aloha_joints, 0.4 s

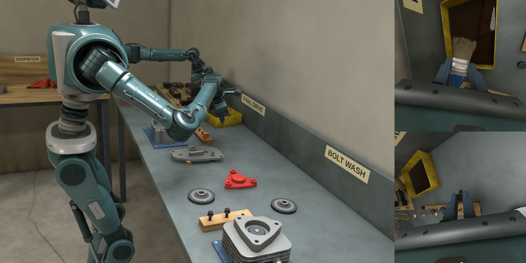R joints 52 28 -54 96 -127 72 57, 551 -53 118, 40 41 -82, 1 -90 -44, 12. L joints 67 45 -66 76 -109 65 -76, 636 273 133, 44 -19 -87, -86 18 -48, 38. Torso joints 458. Base. Camera -41 -1336 606, 33 87 -37, 94 -34 5
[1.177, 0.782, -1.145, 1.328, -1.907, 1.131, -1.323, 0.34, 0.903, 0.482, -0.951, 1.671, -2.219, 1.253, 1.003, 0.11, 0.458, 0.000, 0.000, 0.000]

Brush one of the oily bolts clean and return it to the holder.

[1.138, 0.860, -1.096, 1.389, -1.838, 1.074, -1.345, 0.25, 0.965, 0.188, -1.025, 1.416, -2.376, 1.100, 0.997, 0.00, 0.458, 0.000, 0.000, 0.000]
